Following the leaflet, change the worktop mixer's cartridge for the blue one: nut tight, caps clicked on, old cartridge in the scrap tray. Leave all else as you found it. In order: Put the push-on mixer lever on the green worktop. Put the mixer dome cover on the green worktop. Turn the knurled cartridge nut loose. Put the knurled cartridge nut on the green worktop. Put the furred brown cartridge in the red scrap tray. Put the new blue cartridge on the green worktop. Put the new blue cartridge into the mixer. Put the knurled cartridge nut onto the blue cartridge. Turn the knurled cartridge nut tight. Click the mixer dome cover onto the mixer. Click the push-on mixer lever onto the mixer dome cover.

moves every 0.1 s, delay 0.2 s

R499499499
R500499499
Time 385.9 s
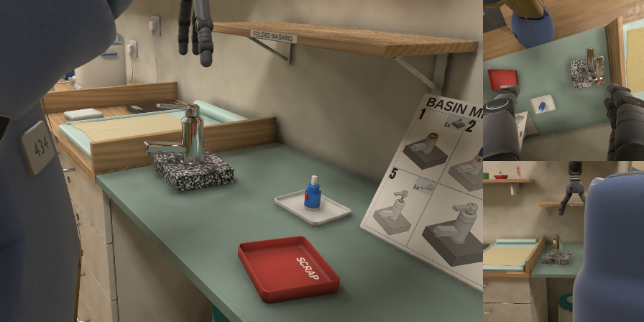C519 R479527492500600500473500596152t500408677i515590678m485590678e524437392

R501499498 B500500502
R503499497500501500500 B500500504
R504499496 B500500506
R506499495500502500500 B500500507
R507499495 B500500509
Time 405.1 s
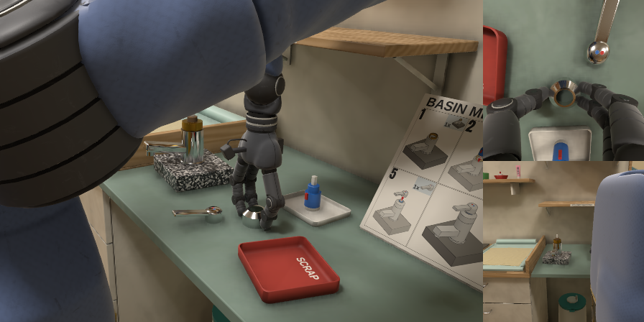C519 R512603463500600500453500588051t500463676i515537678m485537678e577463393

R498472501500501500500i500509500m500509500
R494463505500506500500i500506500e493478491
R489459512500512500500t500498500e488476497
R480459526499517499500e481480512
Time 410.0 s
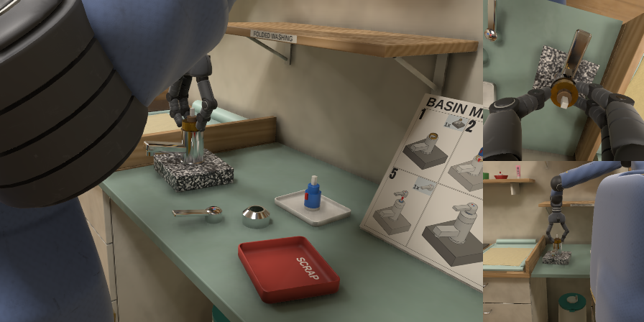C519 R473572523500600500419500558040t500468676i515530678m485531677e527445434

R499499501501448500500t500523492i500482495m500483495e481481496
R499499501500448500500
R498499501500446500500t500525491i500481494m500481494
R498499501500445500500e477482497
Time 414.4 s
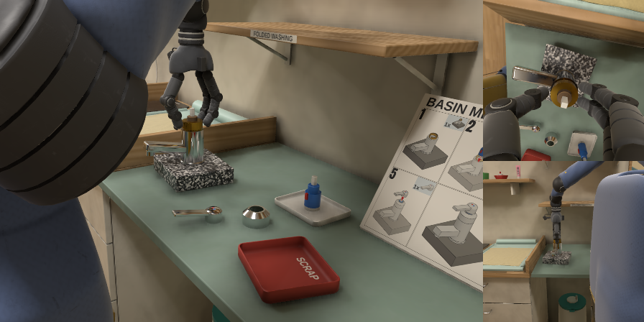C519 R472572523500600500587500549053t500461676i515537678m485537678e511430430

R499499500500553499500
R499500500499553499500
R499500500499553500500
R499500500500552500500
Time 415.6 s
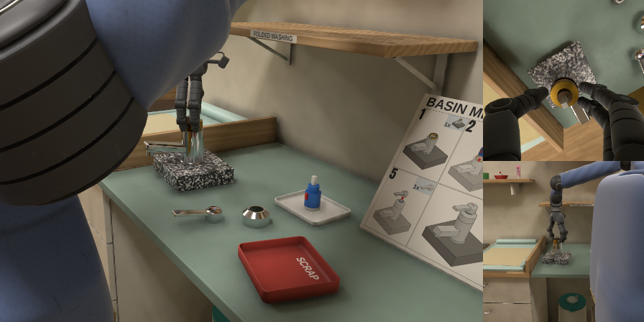C519 R473572524500600500473500404053t500461676i515537678m485537678e534456436

R499500499500550500500e508518505
R500500499499550499500
R500499499499551499500
R498500498500551500500
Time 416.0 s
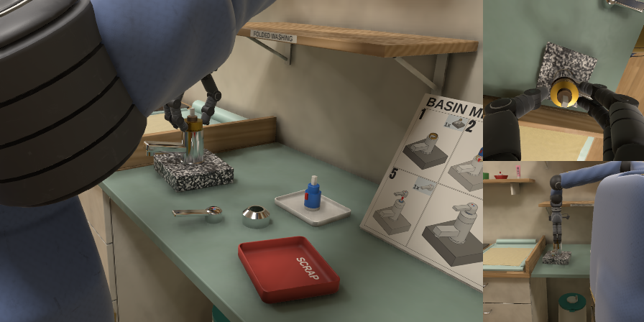C519 R473572524500600501415500447053t500461676i515537678m485537678e538463438

R499499499500549500500e506516503
R499499499500546500500e501506502
R499499499500545499500e497496500
R498499498500546499500e499500501
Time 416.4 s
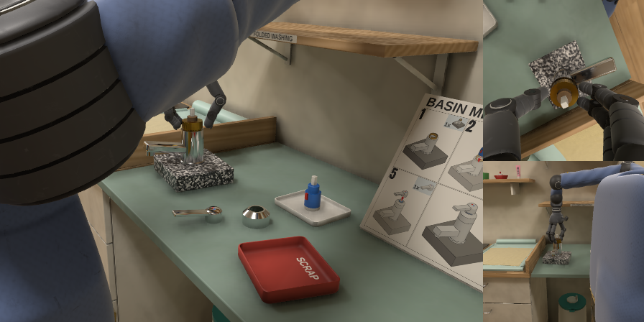C519 R473572524500600500402500519053t500461676i515537678m485537678e540469439

R498499499500547500500
R499500499500547501500e500500500
R499499499499545500500e498495499
R498498499500544500500
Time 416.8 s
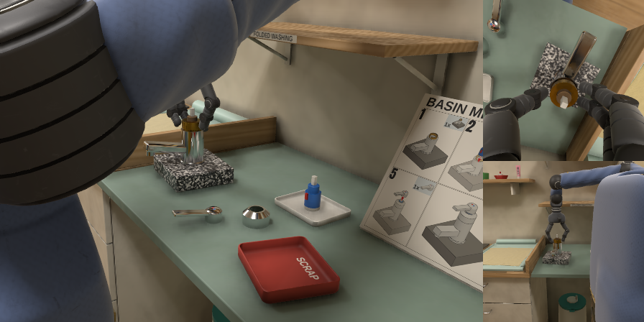C519 R473572523500600500436500577053t500461676i515537678m485537678e540469439

R497499499500544500500e502507502
R499500500500544500500e497496500
R498498500500546500500
R498499499500546500500e502510503
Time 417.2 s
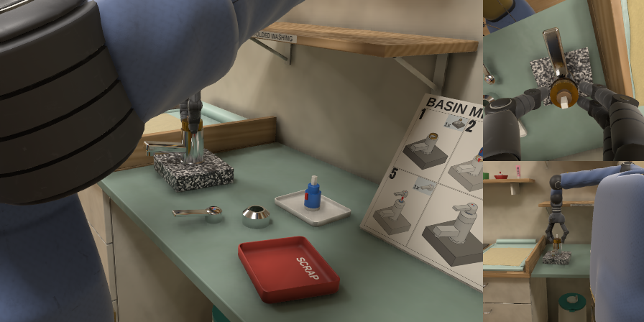C519 R473572523500600500497500600053t500461676i515537678m485537678e540468439

R499500499500532500500
R499499500500513500500
hold
hold
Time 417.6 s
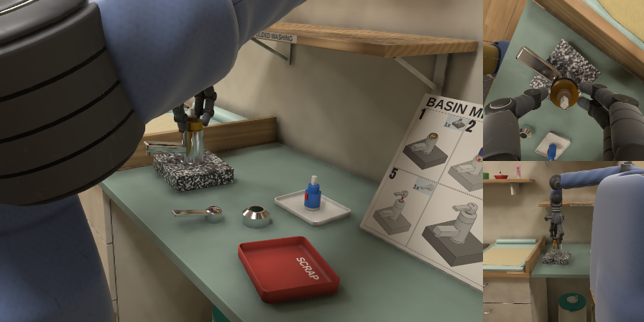C519 R472572523500600500549500587053t500461676i515537678m485537678e541471439

Rt500506500i500493500m500494500
Rt500511500i500489500m500489500
Rt500501500i500499500m500499500
Rt500507498i500495498m500495498
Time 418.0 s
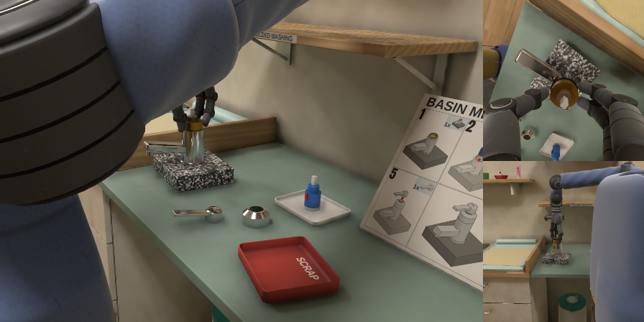C519 R472572523500600500549500587044t500466676i515532678m485532678e541471439

Rt500517494i500487496m500487496
Rt500526491i500481494m500481494
R499498499500493500500t500524492m500482495
R499498499500474500500t500525492i500481495m500481495
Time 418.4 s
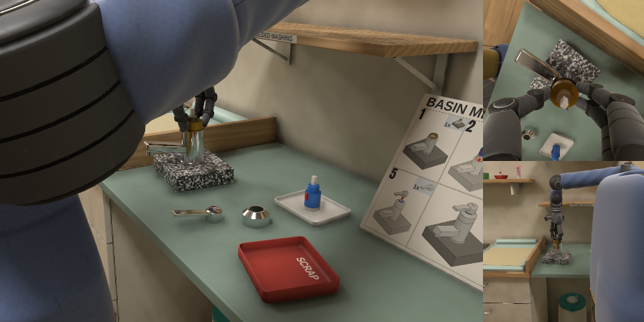C519 R472572523500600500549500587040t500468675i515530677m485531677e541471439

R500498500500458500500e495488498
R500498500500451500500
R500498500500450500500
R500498500500450500500e493484497
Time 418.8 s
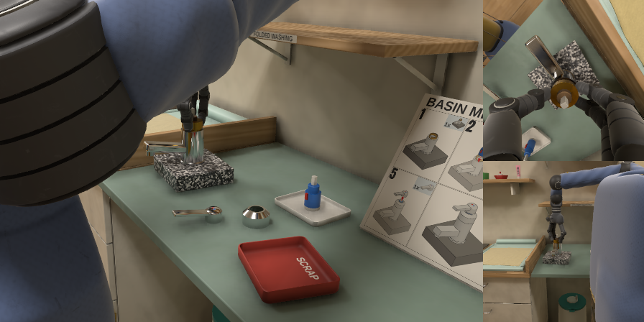C519 R473572523500600500499500600040t500468676i515530677m485530677e539466438

R500498500501449500500
R499498500500449500500e492482496
R499498500500450500500
R499498501500450500500e489483497
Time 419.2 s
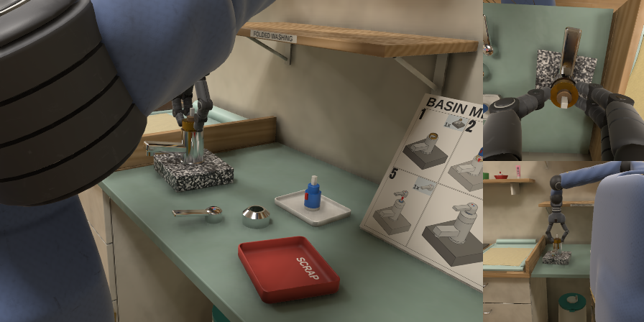C519 R473572523500600500430500572040t500468676i515530678m485530677e536459437

R499498501500449500500
R499498501500449500500e488482496
R499498501500449500500
R498498501501450500500e487481496
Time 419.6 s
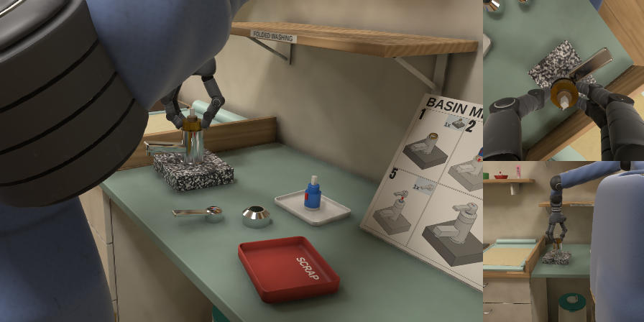C519 R473572523500600500400500505040t500468676i515530678m485530677e531451435

R498498501501450501500
R498498500500449500500
R498497500500447500500e481481496
R497497500500447500500
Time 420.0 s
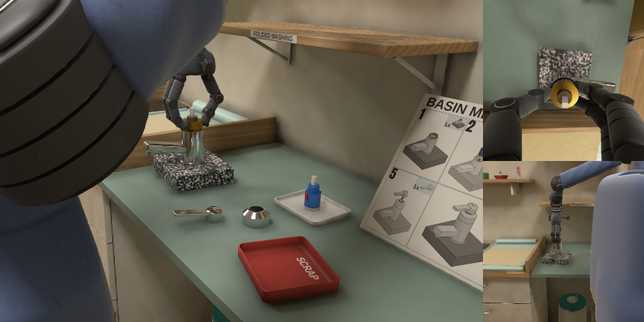C519 R473572524500600500424500435040t500468676i515530678m485531677e525443434

R497497500500447500500e480481495
R498497500501447501500
R497497500501447501500e479481495
R498497499500447500500
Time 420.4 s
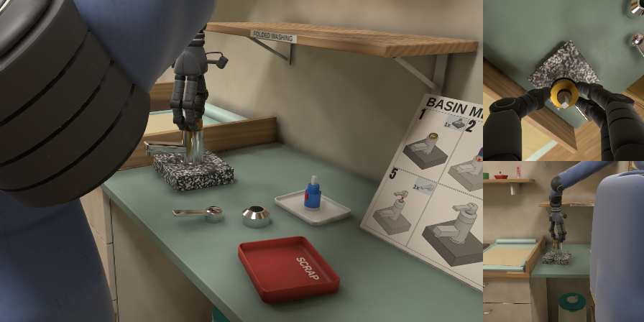C519 R473572524500600500492500400040t500468676i515531678m485531678e516434432

R497497499500447500500
R497497499500447500500
R498497499500447501500
R498497499501449501500
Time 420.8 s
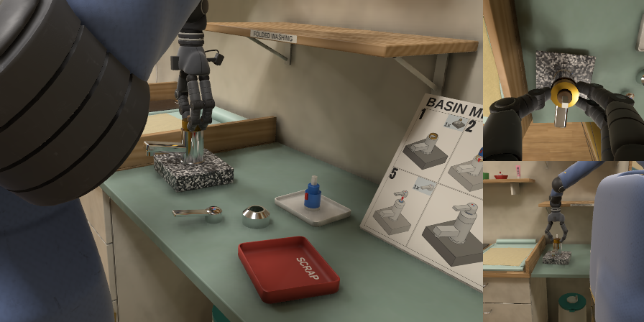C519 R472572524501600500566499425040t500469676i515531678m485531678e505426430

R499497499501453501500e491494498
R499497499500457500500e501501501
R499497499500458500500e503502501
R499497499500458501500e506503501
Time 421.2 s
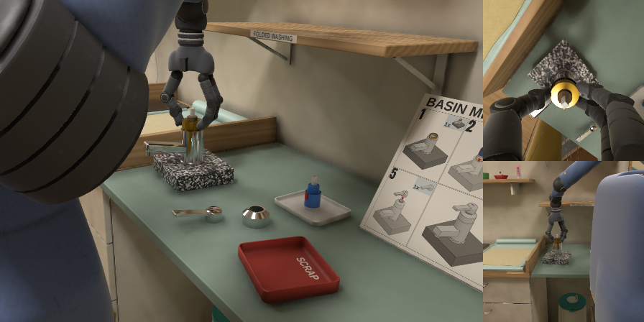C519 R472572523501600500599499486040t500469676i515531678m485531678e500423429

R499497499500458501500e500501500
R499497499500458500500e501501500
R499497499500458500500e501501501
R499497499500457501500e504502501
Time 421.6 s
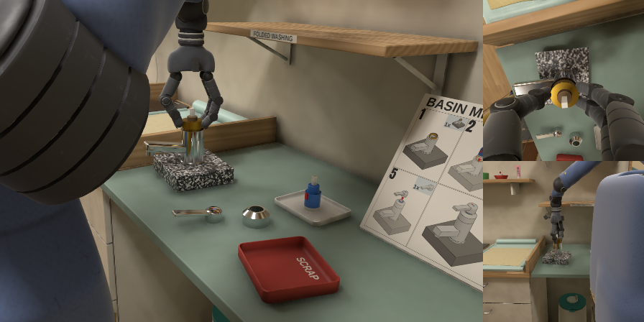C519 R472572523501600500588500547040t500469676i515531678m485531678e500423429

R500497499500457501500e504502501
R500497500500467500500e504503501
R499497500500484500500
hold
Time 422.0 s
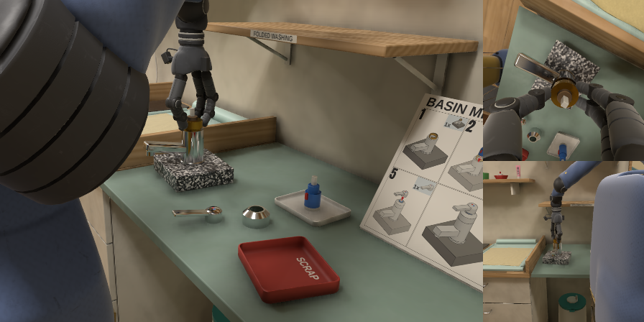C519 R472572523500600500548500588040t500468676i515531678m485531678e500423429

hold
Rt500518494i500485496m500485496
Rt500506499i500495499m500495499
Rt500499500i500501500m500501500
Rt500498500i500502500m500502500
Rt500498500i500503500m500503500
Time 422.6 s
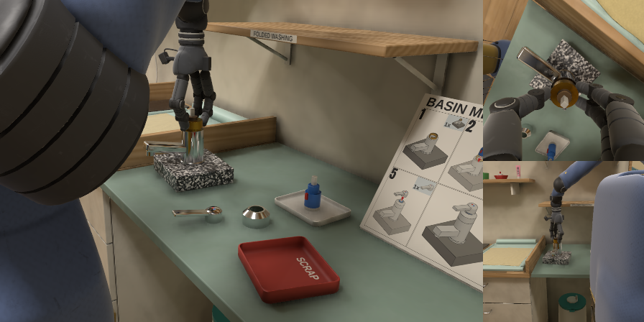C519 R472572523500600500544500590042t500466677i515531678m485532678e501423429

Rt500497500i500504500m500504500
Rt500496500i500505500m500504500
hold
hold
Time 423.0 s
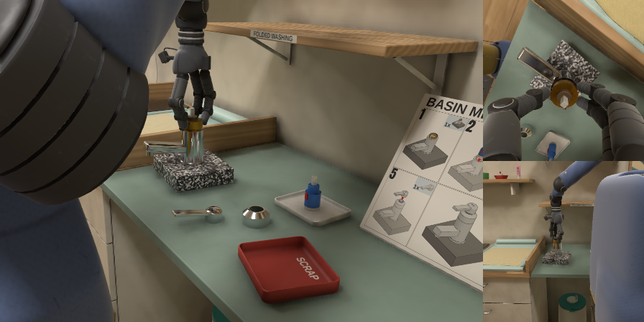C519 R472571523500600500545500590050t500463677i515536678m485536678e501423429

hold
R499499499500504500500
R499498499500522500500
R499497500500542499500
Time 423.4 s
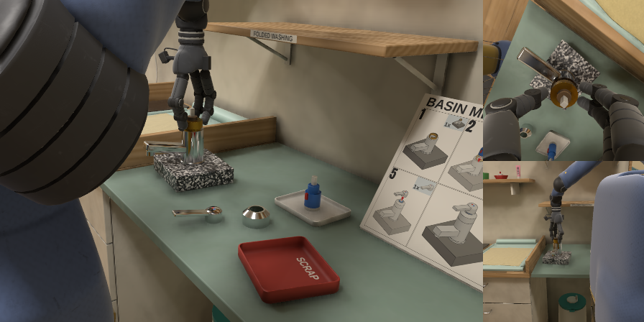C519 R472571523500600500547500589053t500461677i515538678m485537678e501423429

R499498500500551499500
R498499500500553500500
R499499500500553500500
R499499500500553499500
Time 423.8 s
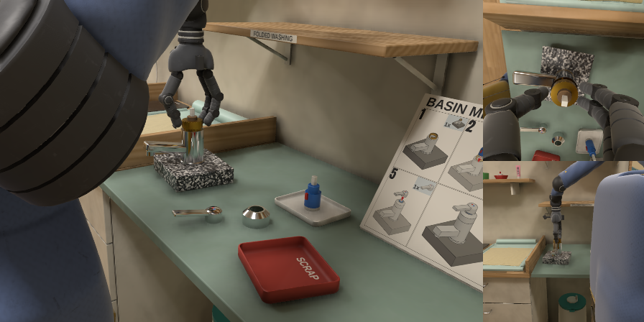C519 R472571523500600500592500538053t500461677i515538678m485537678e511429430

R499499500500553499500
R498499500500553500500
R499500500500553500500
R500500500499553500500e515521507
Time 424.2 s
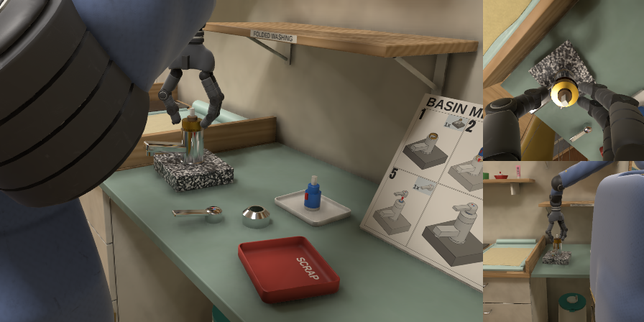C519 R472571524500600500596500470054t500461677i515538678m485537678e518435432

R500500500499553499500
R499499500500552499500
R499499500500551499500
R500499499500551500500
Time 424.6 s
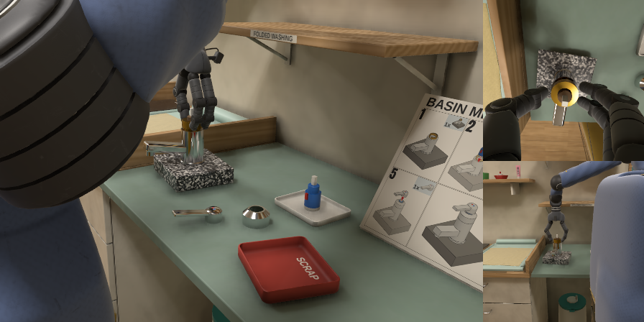C519 R472571524500600500538500407054t500461677i515538678m485537678e528446434

R500500499500551500500e511520506
R500500499499551500500
R499499500499550499500
R499499500500550499500
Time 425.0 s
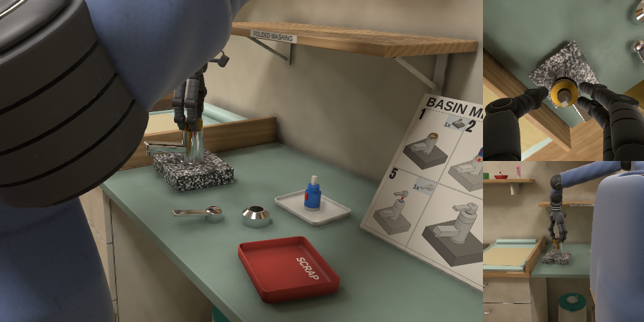C519 R473571524500600500463500407054t500461677i515538678m485537678e534455436

R499500499500550499500e508518505
R500500498500550500500
R499499498500551500500
R499499499499551500500e505517505
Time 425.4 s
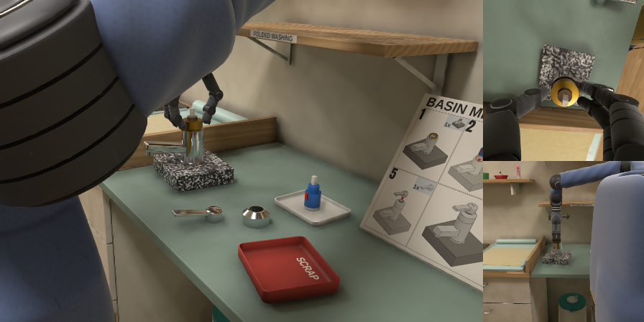C519 R473571524500600501410500457054t500461677i515538678m485537678e538462437

R499499499499549499500
R498499499500546499500e500505502
R498500499500545500500e498497500
R499499499500546500500
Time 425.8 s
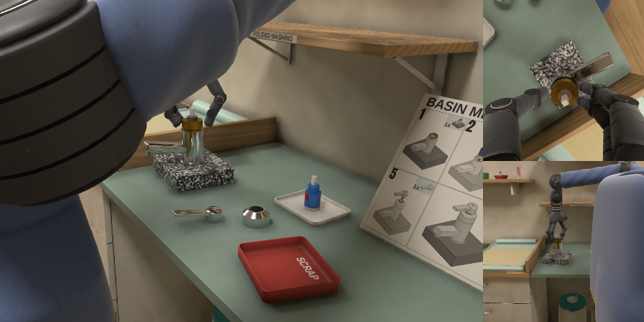C519 R473571523500600500404500528054t500461677i515538678m485537678e540467438

R498499499500547500500e503509502
R499500499500546500500e499498500
R499499499500545500500e498497500
R498498499500544500500
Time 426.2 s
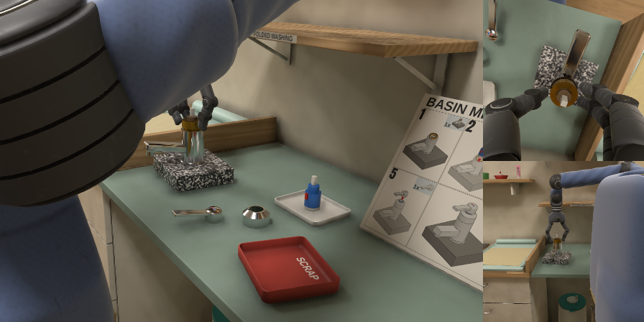C519 R473571523500600500437500578054t500461677i515538678m485537678e540468439

R498499499500544500500e501505502
R499499499500545500500e498496500
R498498499500546500500
R497499499500545500500e503511503
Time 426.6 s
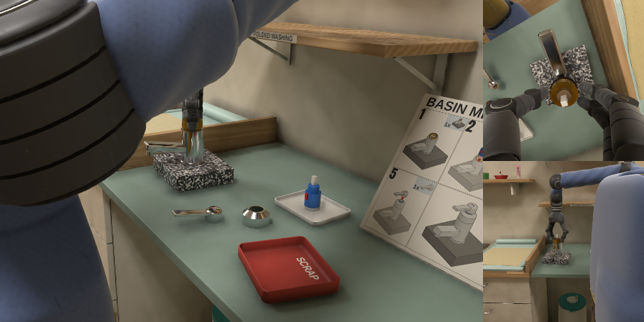C519 R473571523500600500507500600054t500461677i515538678m485537678e539467438

R499500500500530500500
R499499500
R499499500500502500500
hold
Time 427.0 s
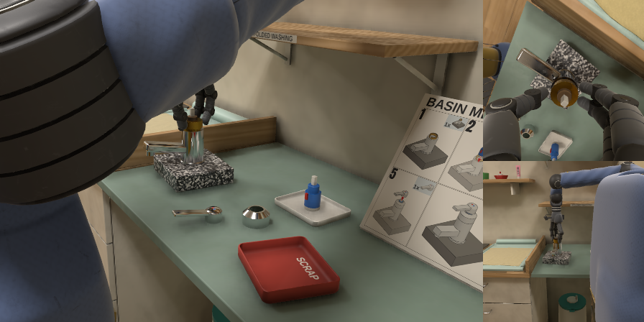C519 R472571523500600500549500587054t500461677i515538678m485537678e541470439

hold
Rt500503500i500496500m500497500
Rt500511500i500488500m500489500
Rt500506499i500495499m500496499
Rt500501500i500498500m500498500
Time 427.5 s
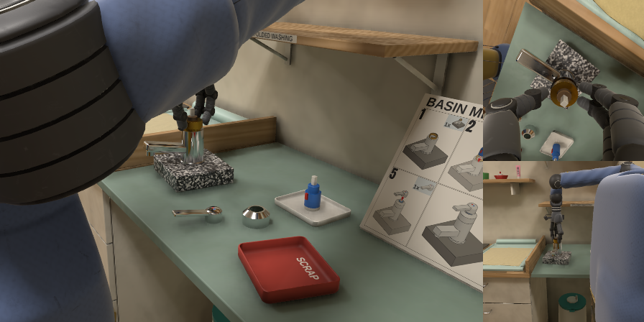C519 R472571523500600500549500587046t500465677i515534678m485534678e540470439

Rt500507498i500494498m500495498
Rt500518495i500486497m500486497
Rt500527491i500479494m500479494
Rt500527490
R499498499500497500500i500480494m500480494
R499498499500481500500
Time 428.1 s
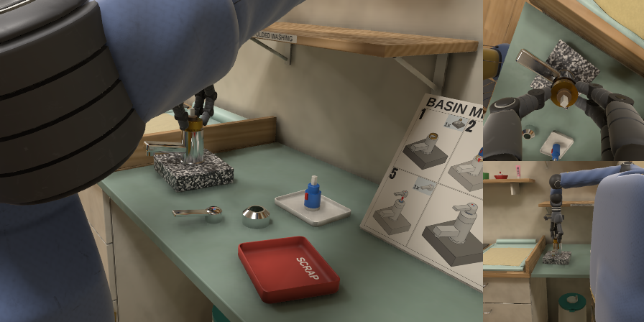C519 R472571523500600500549500587040t500468676i515530678m485531678e540470439

R499498499500462500500
R499498499500452500500t500526491e494485497
R500498499500449500500
R500498500500449500500
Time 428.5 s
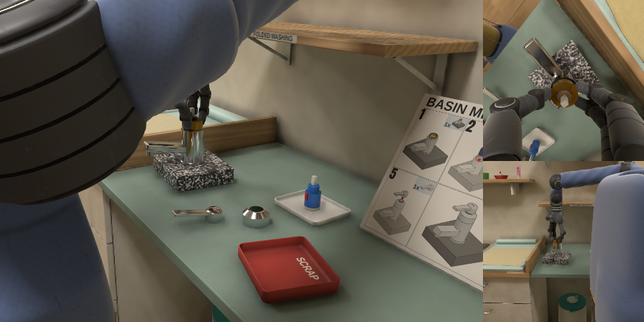C519 R472571523500600500505500600039t500468676i515530678m485531678e539466438

R500498500500450500500e492484497
R500498500500450500500
R499498500500449500500e490482496
R499498500500449500500
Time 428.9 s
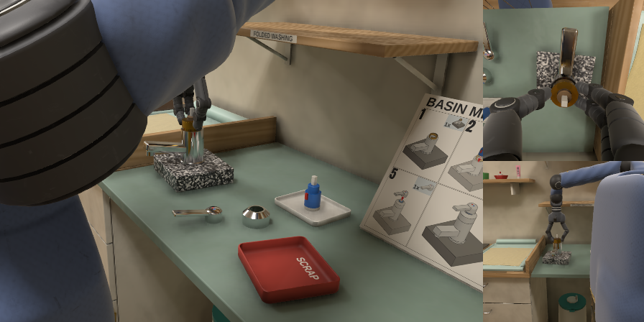C519 R473571523500600500435500576039t500468676i515530678m485531678e536459437

R499498501500450500500
R499497501500450500500e488482497
R499497501500449500500
R499497501500449500500e486481496
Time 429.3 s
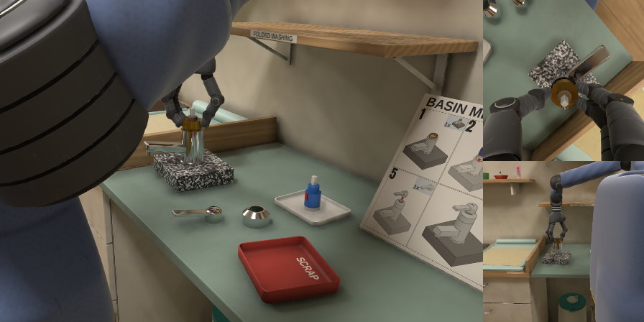C519 R473571523500600500402500520039t500468676i515530678m485531678e533453435

R498497501501448501500
R498497500501447501500e484481495
R498497500500447500500
R498497500500447500500
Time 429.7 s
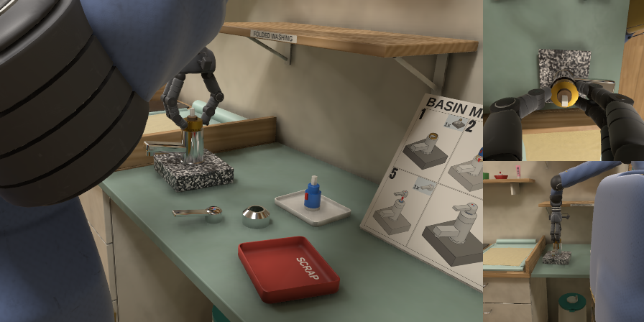C519 R473571524500600500421500438039t500468676i515530678m485531678e525442433

R497497500501447500500e481481496
R498497500501447500500
R497497500500447500500
R497497500500447501500e478483496
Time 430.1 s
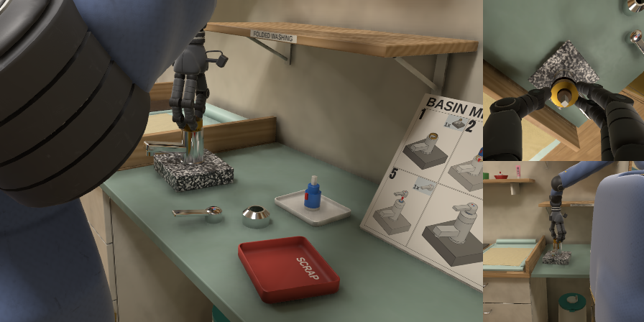C519 R473571524501600500488500401039t500468676i515530678m485531678e516433431

R498497499500447501500
R498497499500447500500
R498497499500447500500
R498497499501449501500e483490497
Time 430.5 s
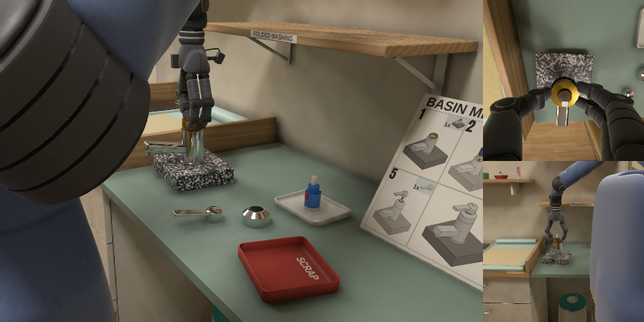C519 R472571524501600500562499422039t500469676i515531678m485531678e505426430

R498497499500453501500e492495498
R499497499500456500500e497499500
R499497499500458500500e500500500
R499496499500458501500e505502500
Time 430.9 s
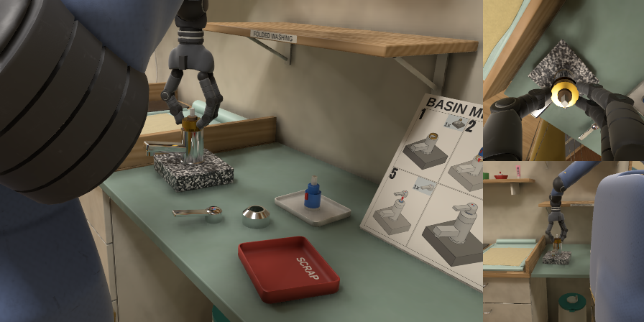C519 R472571524501600500598499482039t500469676i515531678m485531678e499422429

R499496499500458501500e504502500
R499496499500458500500e504502500
R499495499501458500500e498499499
R499494499500458500500e500499499
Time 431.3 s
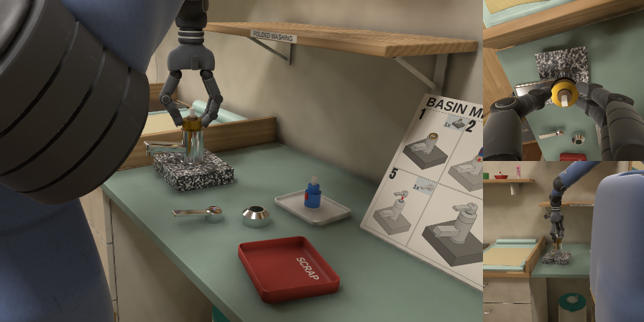C519 R472571523500600500590500543039t500469676i515531678m485531678e500423429

R499494499500457500500e500499500
R499494499500464500500e499499500
R499493499500480500500
hold
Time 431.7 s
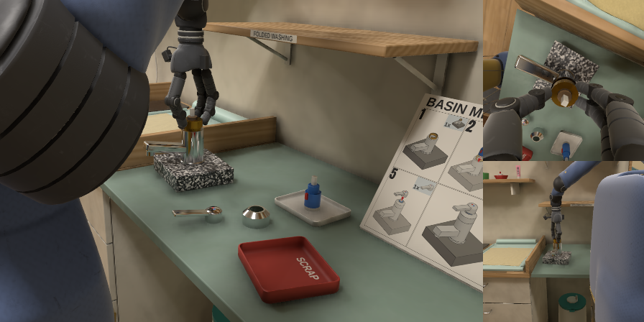C519 R472570523500600500550500587039t500469676i515531678m485531678e499421428

R500500500
hold
hold
hold
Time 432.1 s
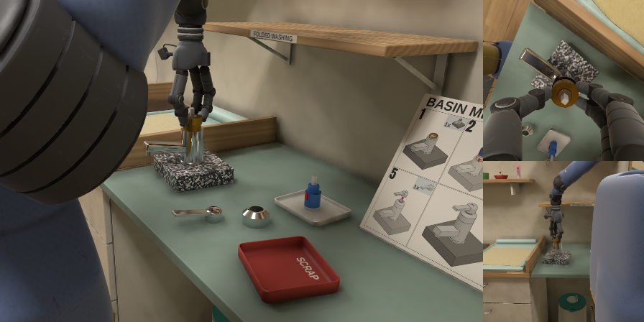C519 R472569523500600500545500589039t500469676i515531678m485531678e499421428

R500498498
hold
hold
hold
